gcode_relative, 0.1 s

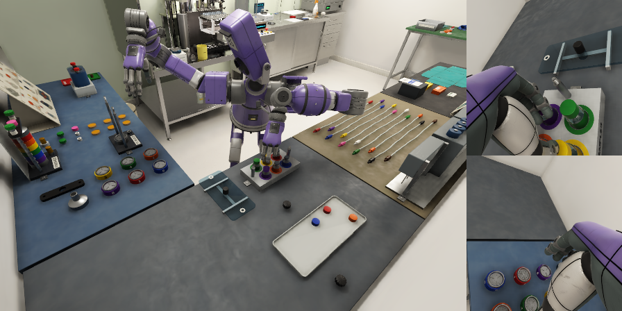R 401 -418 308, 0 0 -100, 100 0 0, 96, tips 15 -12 123, 21 106 124, 4 106 125, -13 107 122. L 489 49 85, 1 0 -100, -98 20 -1, 29, tips 14 -25 124, 24 -69 125, 6 -69 125, -10 -40 66. Base. Camera 1198 -40 672, -77 -4 -64, -7 100 1

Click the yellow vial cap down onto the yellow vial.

T2 G91 G1 X0.0 Y0.0 Z0.0 A0.0 B0.0 C0.0 S29.8
T2 M100 (thumb) 0.2 1.3 0.5
